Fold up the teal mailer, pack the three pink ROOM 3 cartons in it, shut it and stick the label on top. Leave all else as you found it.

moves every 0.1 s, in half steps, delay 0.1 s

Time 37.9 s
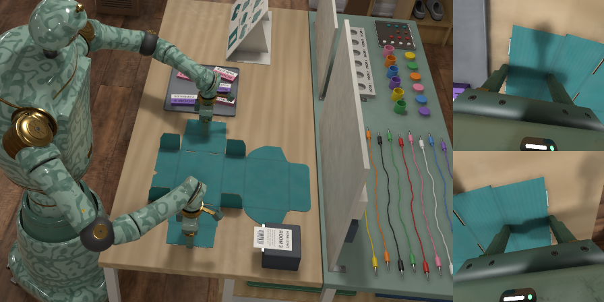C546 R501869509501600503493503400078e441812467 L510869631499600497492497400079e454809678

R501496511 L498498490
R499486513 L496488489
R501472514 L496472486
R500458518 L496458480
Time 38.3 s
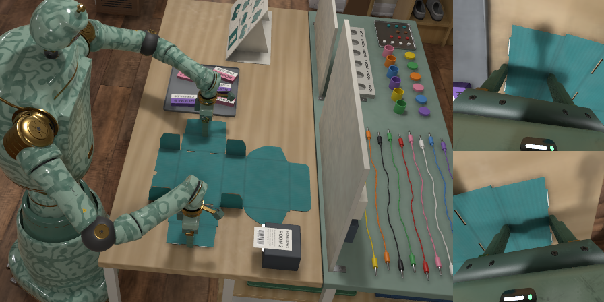C546 R501868509500600503493503400079e441812466 L510868631499600497493497400080e454809678

R499450528 L495450472
R500452534 L496450465
R501468530 L497468470
L497490482
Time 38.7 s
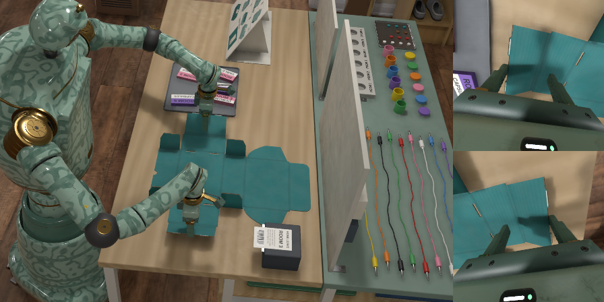C546 R501858513501600502492502400079e444807466 L510858627499600498493498400080e457805678

hold
R498502511
hold
hold
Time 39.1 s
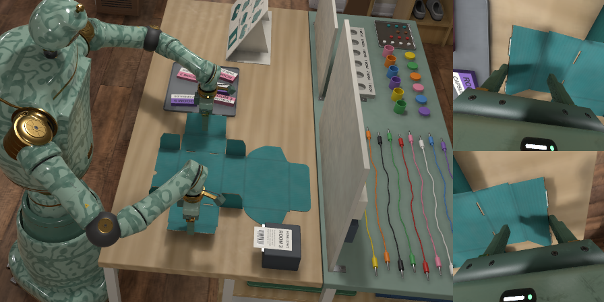C546 R501857513501600502493502400079e445806467 L510858627499600498493498400080e458804678

R498512493e489514498 L499512507
R496524478 L502524523
R495540472 L500540527
R497546479 L500546521
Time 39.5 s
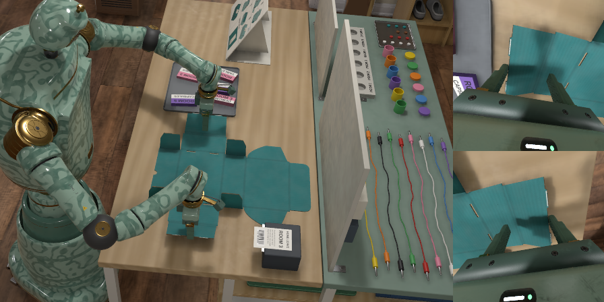C546 R501862510500600504493504400078e442809465 L510862630499600496492496400078e455806679

R499542489 L498542511
R498530499 L499530502
R499514510 L498514490
R500498516503500500500 L498500485497500500500
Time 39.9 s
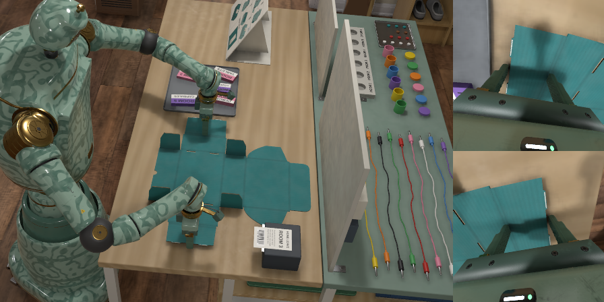C546 R501869509500600504493504400078e440812466 L510869631499600495492495400078e454809678

R500482516507500498500 L498482485493500502500
R500470516513500498500 L498468485487500502500
R500460521517500499500 L497460479483500501500
R500456527521500500500 L497456473479500500500
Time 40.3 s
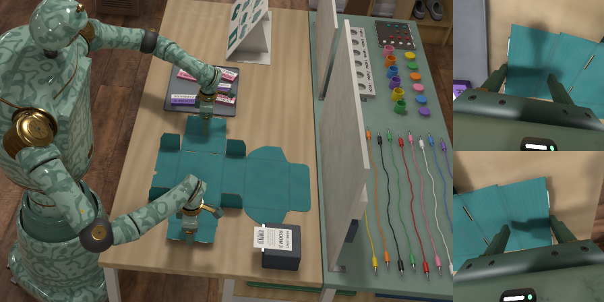C546 R501865510501600509493509401079e440811465 L510865630498600491493491401080e454808679

R501452535525498498500 L496452465476502500500
R502450547525498498500 L494450455475502502500
R503460558517498499500 L495460442482500503500
R505474565 L495474435493500502500
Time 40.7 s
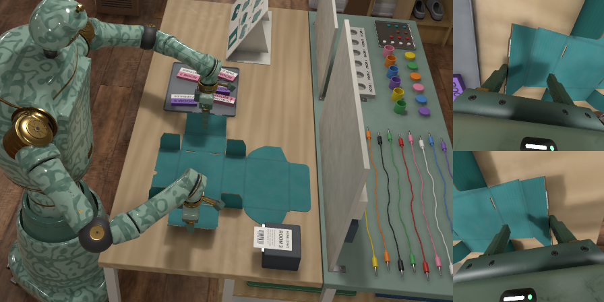C546 R502854519502597524493524403078e441808464 L509854621498597475493475403079e455805680

R505494576497500500500 L493492425503500500500e528510456
R505510579492500501500 L490510420508500499500e530516444
R505526576490500502500 L492526424510500498500e527518441
R505538565492500501500 L492538432508500499500e520522443
